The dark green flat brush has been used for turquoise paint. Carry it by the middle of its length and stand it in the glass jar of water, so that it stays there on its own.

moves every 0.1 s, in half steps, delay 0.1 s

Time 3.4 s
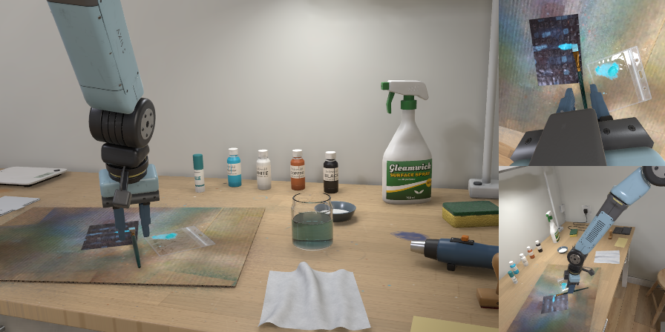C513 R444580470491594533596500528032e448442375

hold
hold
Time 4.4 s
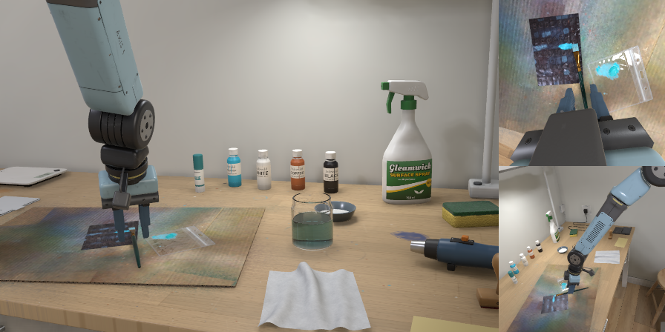C513 R444580470491594533596500528032e448443375

hold
R500498500500500500490
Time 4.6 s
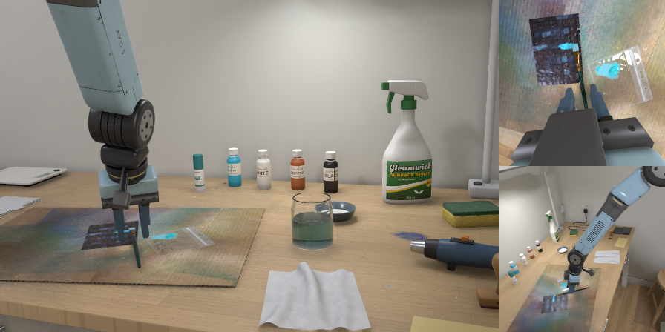C513 R444580470491594533596500528032e448443375

R500502500
R500506500
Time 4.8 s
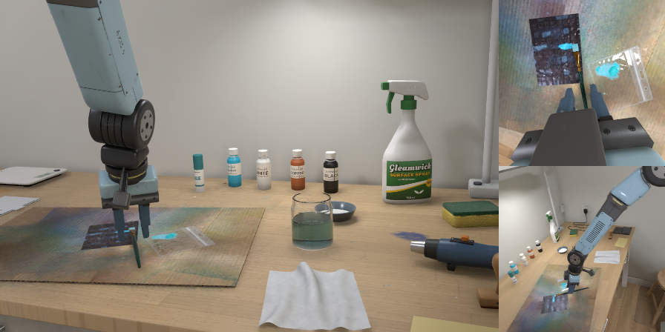C513 R444580470491594533596500528032e448443375

R500508500
R502508500
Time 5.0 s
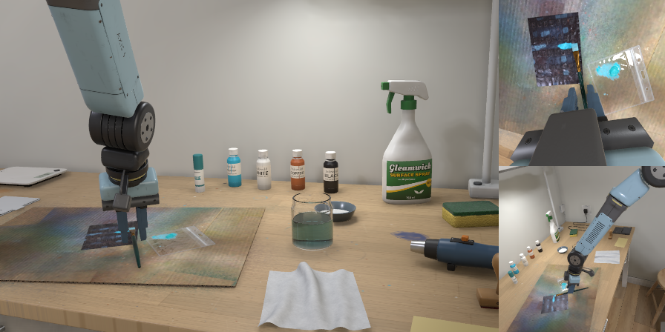C513 R444582470491594533596500528022e448444376

R501508498
R501508498
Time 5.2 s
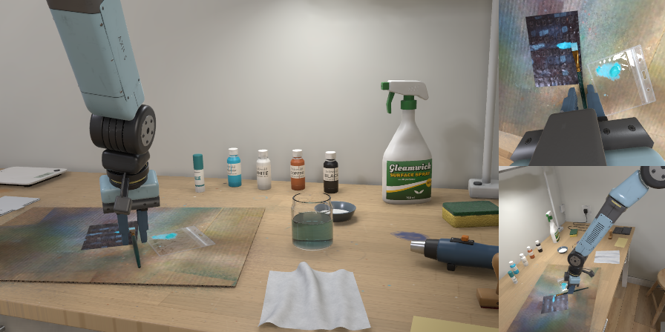C513 R444582470491594533596500528022e448444376

R500508498
R500508500
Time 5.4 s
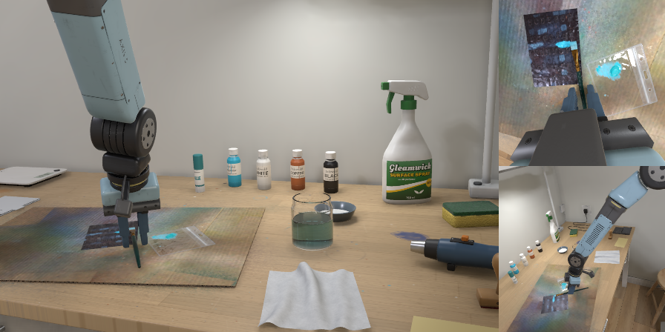C513 R445584470491594533596500528022e448445377

R500508498
R500508498
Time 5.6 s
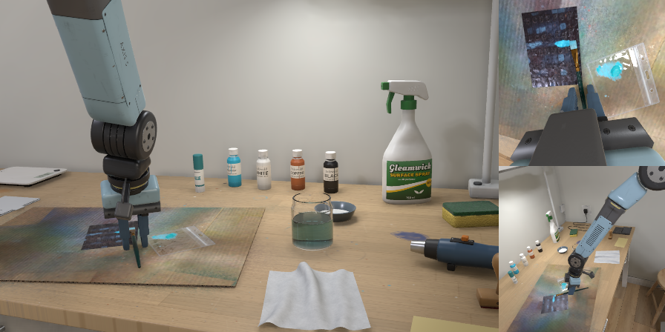C513 R444585470491594533596500528022e449445378

R500496498
hold
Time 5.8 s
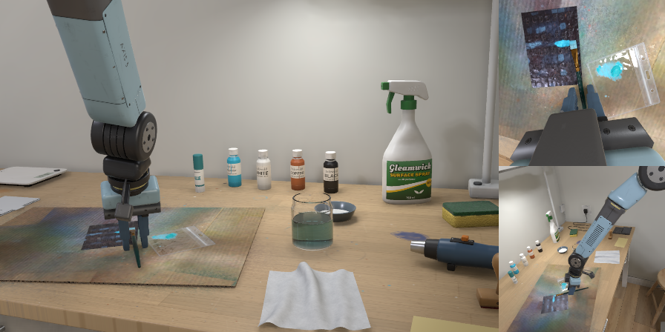C513 R444585470490594533596500528022e449446378

hold
R500498500
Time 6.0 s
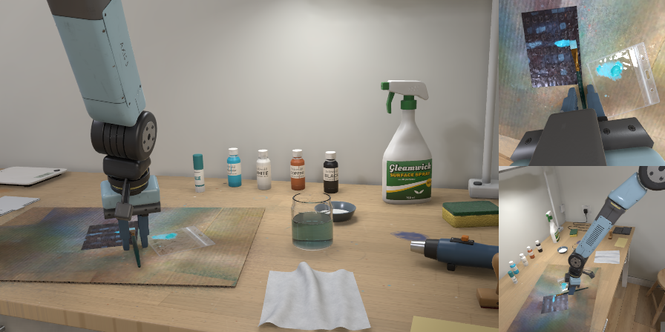C513 R444585470491594533596500528022e449445377

hold
hold
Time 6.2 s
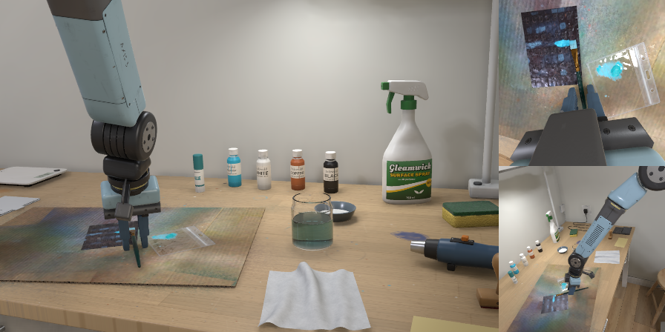C513 R445585470491594533596500528022e449445378

R500496500500500500491
hold
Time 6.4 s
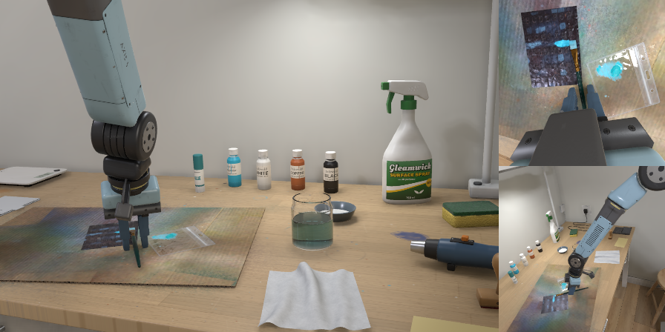C513 R445585470491594533596500528022e449445378

R500496498
hold
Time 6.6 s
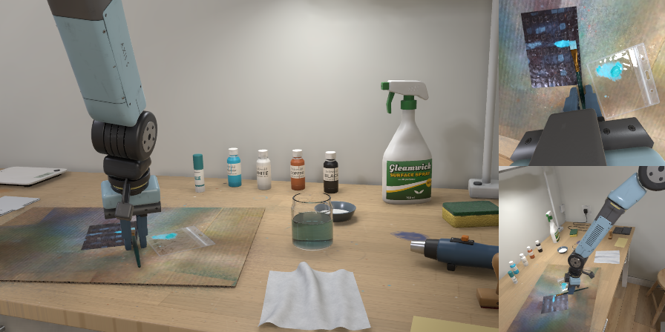C513 R445585470490594533596500528013e449446378

R500496498500500502487
hold
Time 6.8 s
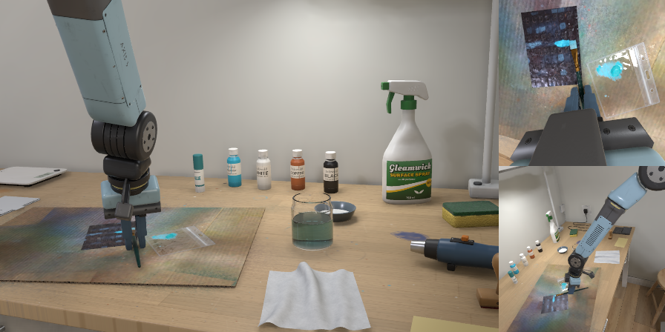C513 R444585470490594533596500528009e449445378

R500496500500500500500
hold
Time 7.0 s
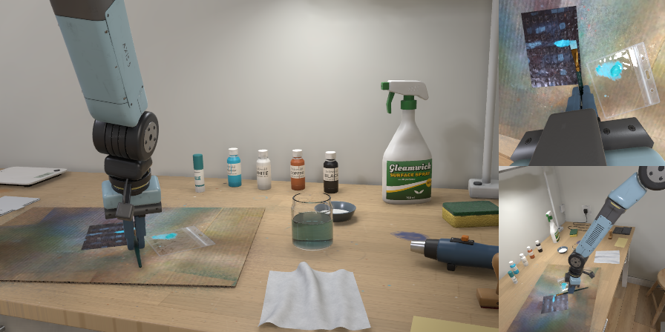C513 R445585470490594533596501528008e450446377

hold
R500488498
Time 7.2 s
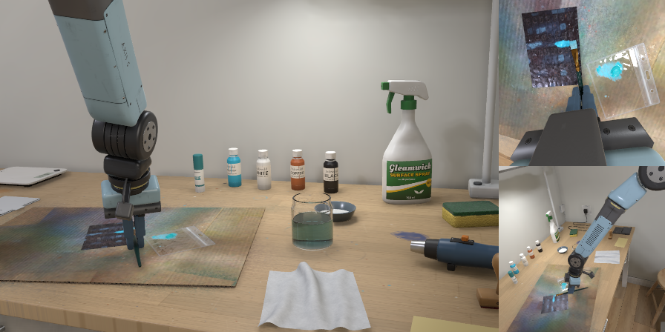C513 R445584470490594533596500528008e449446377

R500476498
R501458498495498497500
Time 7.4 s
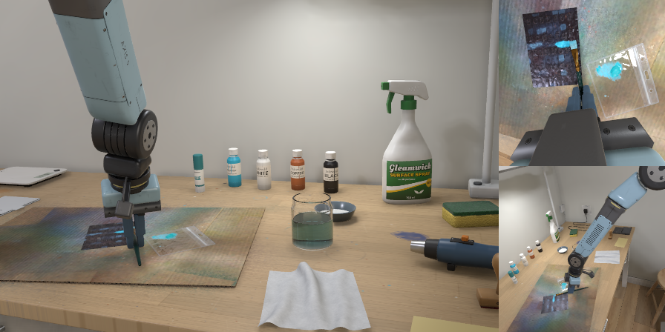C513 R445583470490594533596500528008e449445377

R504446499490494492500
R508436498485490487500
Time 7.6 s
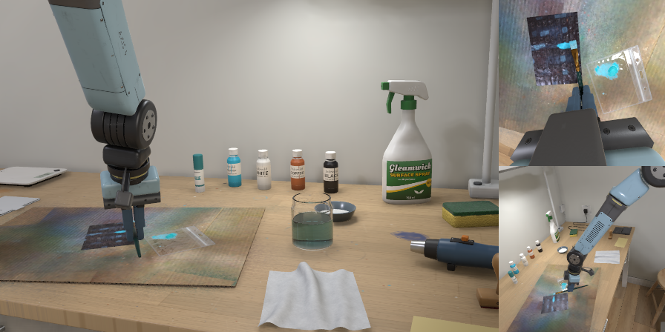C513 R445579470491595531596500530008e448443376

R514436499482488486500
R518440500480488486500
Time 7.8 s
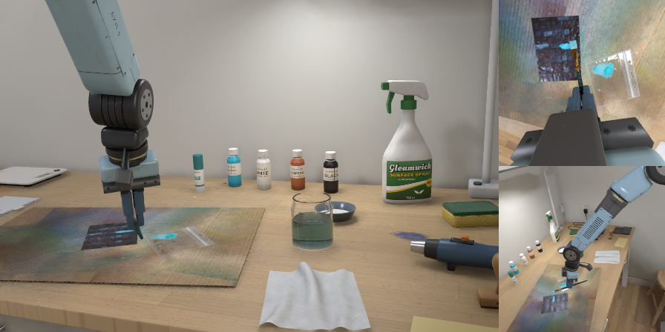C513 R446573470494597525594497533008e444440374

R520448499480488486500
R516464498485490489500
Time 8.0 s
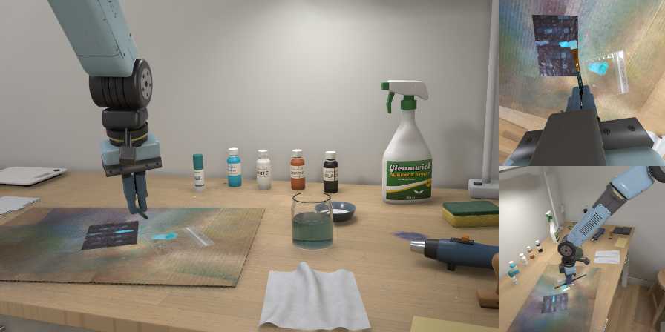C513 R448567470498598518592495538008e441439374

R510476500490494492500
R506488499
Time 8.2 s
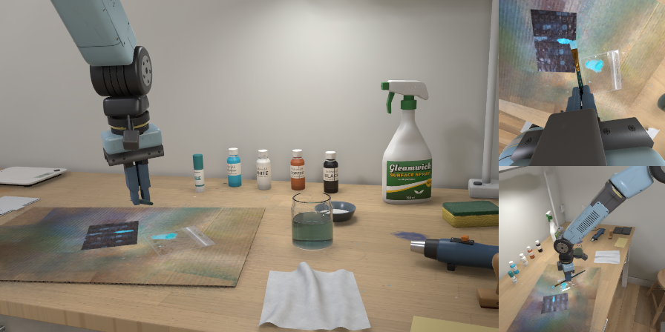C513 R449564470501599513591494541008e439438374

hold
R500496498
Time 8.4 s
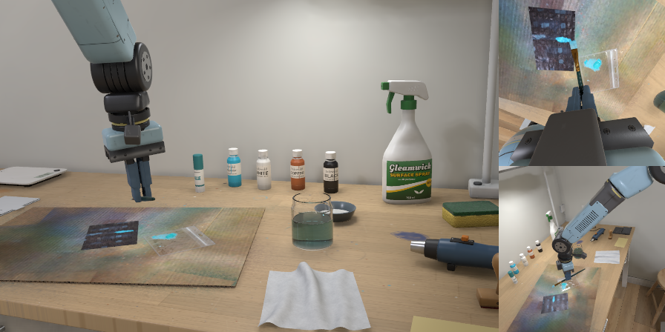C513 R450563470502599511591493542008e438438374

hold
hold
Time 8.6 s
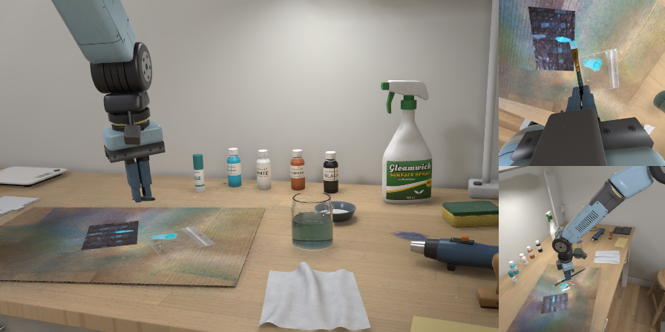C513 R450563470502599511591493542008e438438374

R516482498495496495500
R536466496489492490500
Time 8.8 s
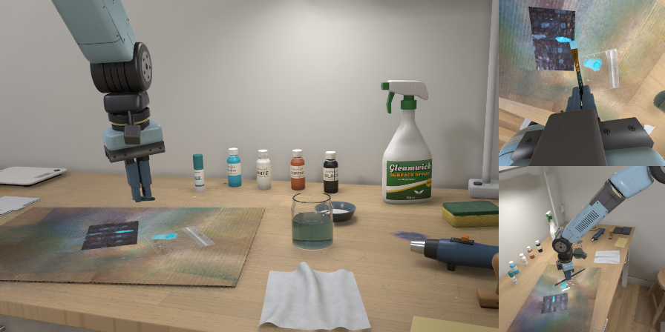C513 R450563470502599511590493542008e438438374

R560450494482488486500
R578442492477486483500
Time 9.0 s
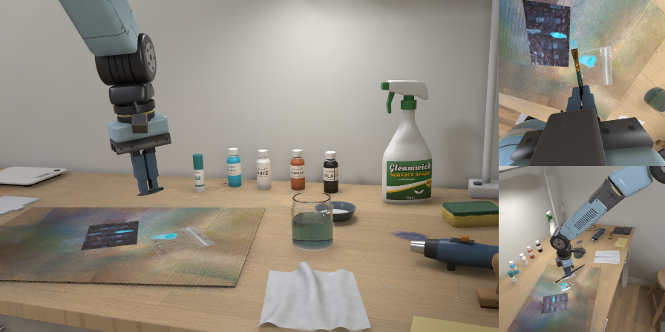C513 R455559469506600506589492546008e438438374

R590440491475484481500
R596442490473482480500
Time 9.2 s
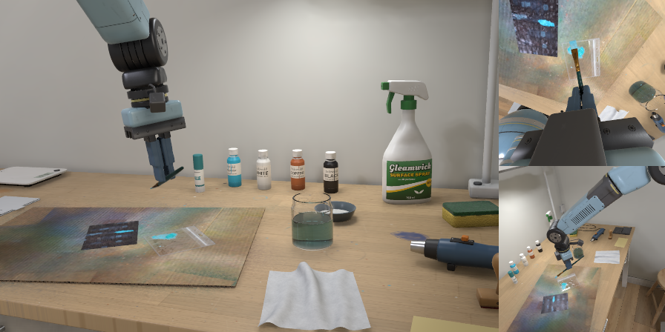C513 R463552469512599498585490551008e438439374

R602448490473482480500
R605452492475484479500
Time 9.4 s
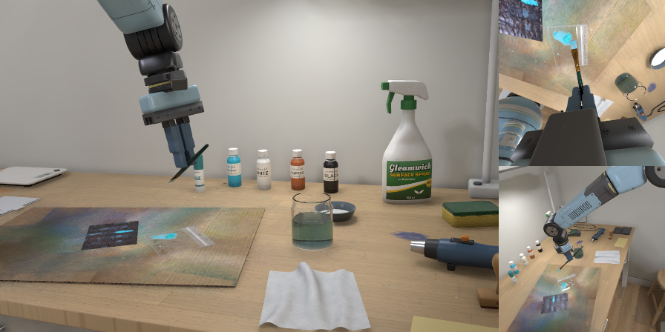C513 R477546467521597488580490560008e441442377

R606456489474484477500
R608460489472482478500
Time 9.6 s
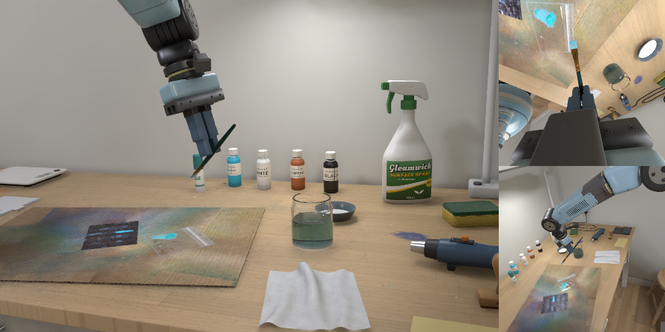C513 R485542467527595482577490563008e442443378

R608464489473482480500
R611470490475484479500
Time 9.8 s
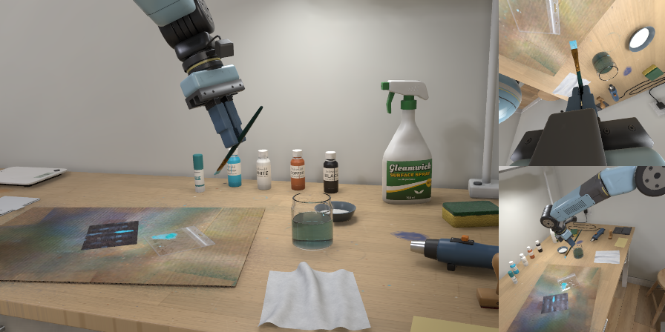C513 R496538466536590475571491569008e443446380

R611476490474484477500
R612482488474482477500
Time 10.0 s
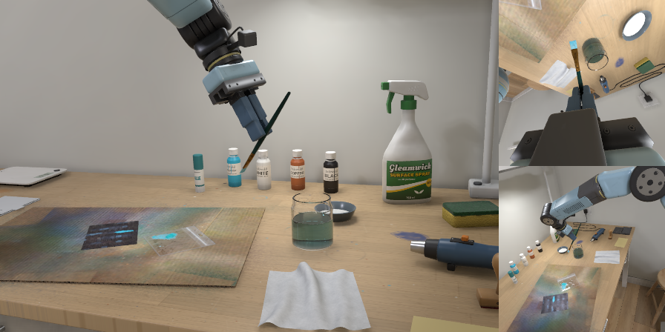C513 R508536465543585469567493574008e446450383

R606492489475482479500
R596500490477484483500
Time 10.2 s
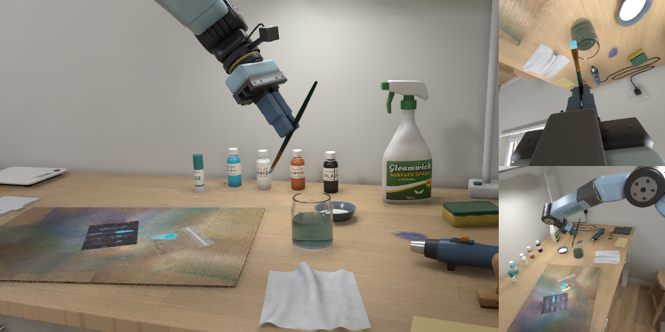C513 R520534463552578464561496579008e448455386

R572508493482488486500
R548510495489492490500
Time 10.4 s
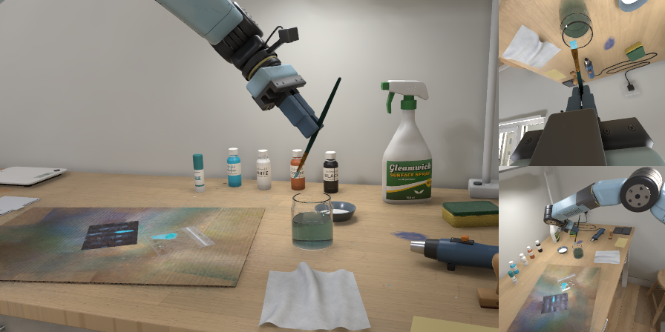C513 R529535463558572461557499582008e451460388

R524508496495496495500
hold
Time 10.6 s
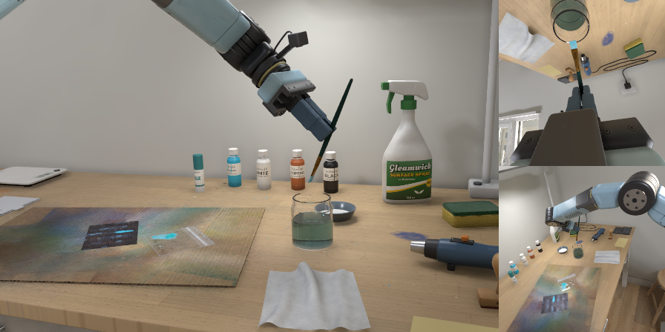C513 R534537462561569460555500584008e452463390

hold
hold
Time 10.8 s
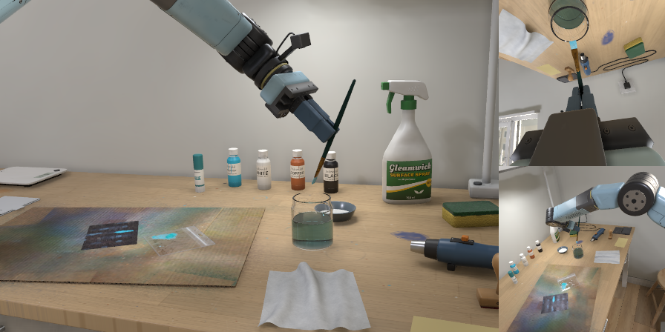C513 R534537462561568460555500584008e452463390

hold
R496510501
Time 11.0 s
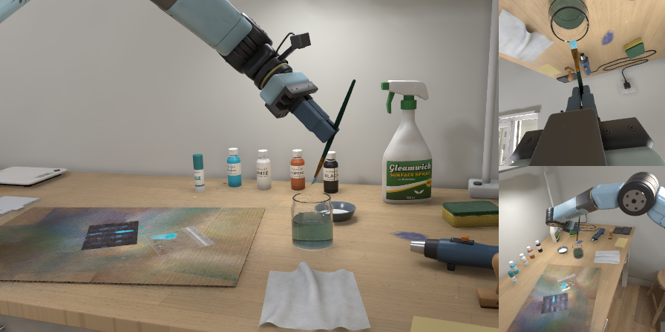C513 R534537462561568460555500584008e452463390

R493524504
R489542505
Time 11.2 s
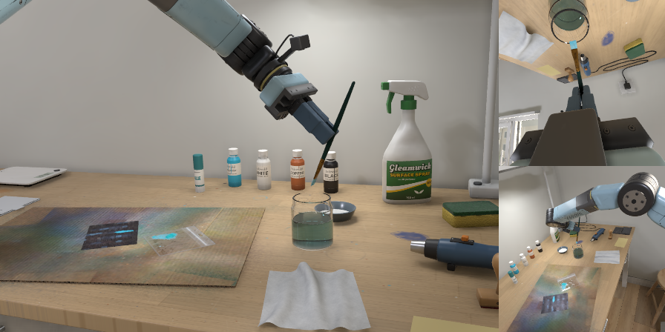C513 R534539462561568460555500584008e452464390

R487552505
R485560508
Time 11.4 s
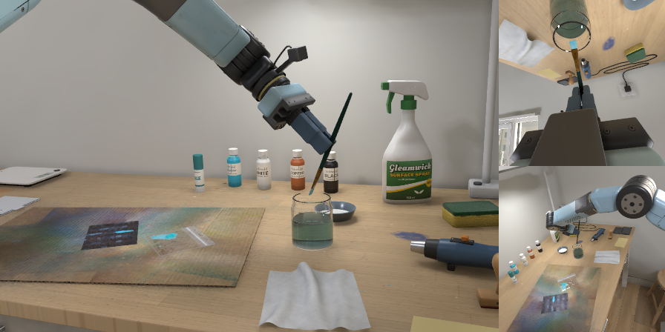C513 R532544463561568460555500584008e452466392

R485564508
R485560508
